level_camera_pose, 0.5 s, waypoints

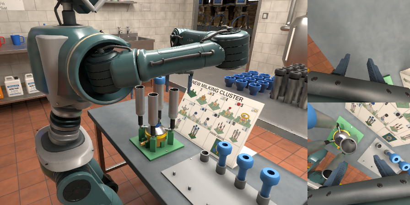R 102 295 810, -1 100 0, 99 1 -11, 78. L -157 466 1154, 0 100 -1, 100 0 -9, 46. Base. Camera 601, 0 40 92, 100 -1 0
R525574453499600500599501489078 L461617539500600499600500491046 B500500500

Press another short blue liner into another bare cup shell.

R560595424500600500599500489078
